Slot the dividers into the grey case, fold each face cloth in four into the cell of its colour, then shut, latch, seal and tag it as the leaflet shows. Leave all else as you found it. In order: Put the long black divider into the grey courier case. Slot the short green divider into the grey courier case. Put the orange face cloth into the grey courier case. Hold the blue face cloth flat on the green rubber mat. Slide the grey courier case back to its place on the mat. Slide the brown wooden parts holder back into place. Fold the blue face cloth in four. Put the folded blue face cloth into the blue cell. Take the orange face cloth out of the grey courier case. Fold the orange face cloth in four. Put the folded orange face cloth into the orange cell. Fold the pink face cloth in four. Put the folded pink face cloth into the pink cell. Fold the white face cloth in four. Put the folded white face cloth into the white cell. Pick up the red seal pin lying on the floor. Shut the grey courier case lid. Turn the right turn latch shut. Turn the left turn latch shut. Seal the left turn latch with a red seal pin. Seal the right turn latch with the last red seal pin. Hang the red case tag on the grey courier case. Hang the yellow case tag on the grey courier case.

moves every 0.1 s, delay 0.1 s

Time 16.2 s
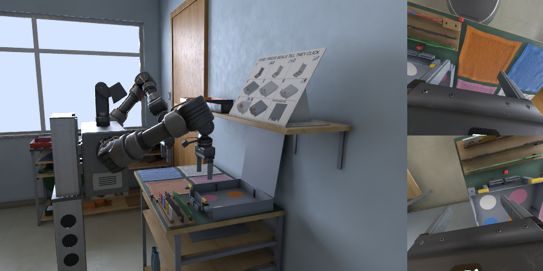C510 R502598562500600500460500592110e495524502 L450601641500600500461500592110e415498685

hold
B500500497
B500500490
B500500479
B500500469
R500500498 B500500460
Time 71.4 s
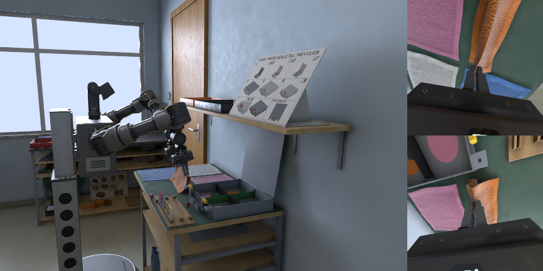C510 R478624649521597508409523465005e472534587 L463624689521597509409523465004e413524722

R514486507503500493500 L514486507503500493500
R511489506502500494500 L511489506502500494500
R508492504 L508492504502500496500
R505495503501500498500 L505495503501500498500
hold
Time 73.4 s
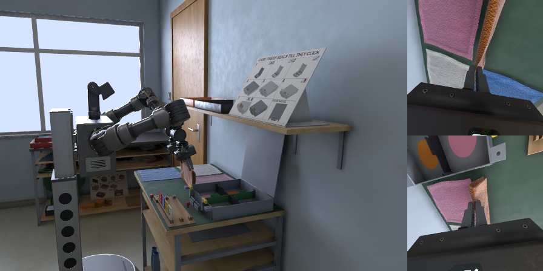C510 R483619651532594513412534466005e470531587 L468619692531594514412534467004e411521722

R485511494 L485511494e500500497
R485513494 L484513494
R485514494 L485514494
R486514495e502504504 L486514494
R486514495e502504505 L486515494
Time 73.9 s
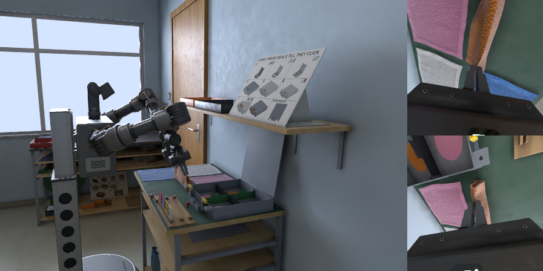C510 R476625648532594513412534466005e472534588 L460625689531594514412534467004e412522720

R486514495e503506505 L486515494
R486515494e503508506 L485515494
R486515494 L486514495e506512501
R486515495 L486515495e508517504
R486515495 L486515495e508516502
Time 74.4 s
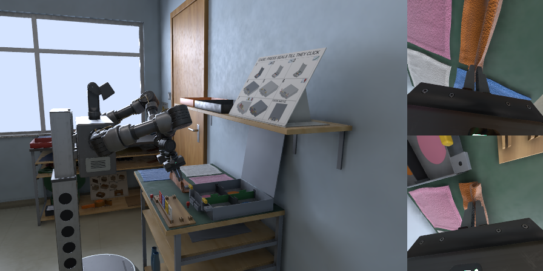C510 R468634645532594513412534466005e473538592 L452634686531594514412534467004e415528720

R486515495 L486515495
R485514494 L486514494
R485514494 L485515494e506514497
R485513494 L485513494e507518501
R485513494 L485512495e506516498
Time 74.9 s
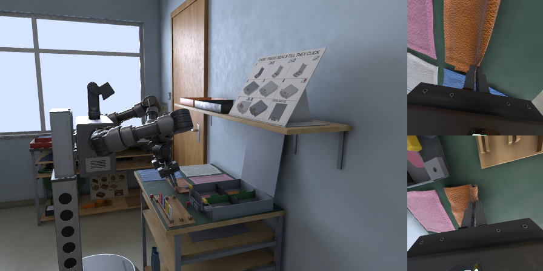C510 R461640642532594513412534466005e474542596 L446641683531594514412534467004e417533718

R486510495 L486510495
R486507496e496490521 L487507494
R488505497e487469531 L490505495
R494502498e480458533 L493502498
R498500498e485470519 L496501500
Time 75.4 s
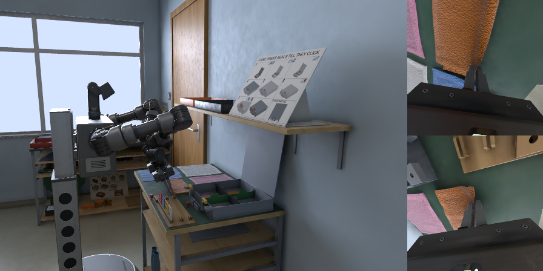C510 R454645640532594513412534466005e470535611 L439645680531594514412534467004e420539716

R500499499e494487505 L499500500
hold
hold
hold
hold
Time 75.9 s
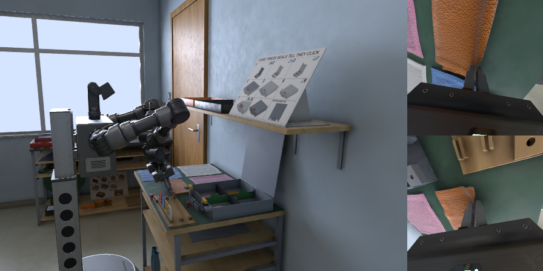C510 R454645640531594513412534466005e468532612 L439645680531594514412534467004e420539715

R500500500500500500525 L500500500500500499525
hold
L500500500500500500500
hold
hold
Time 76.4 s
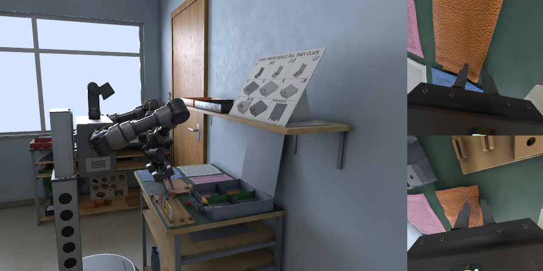C510 R454645640531594513412534466030e469532612 L439645680532594514412534467029e420539715

hold
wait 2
R498496501500500500525e487481515 L499496499500500500515
R499492501e476465524 L497491499
R500491501e479471517 L495482500
Re492488505 L494477501
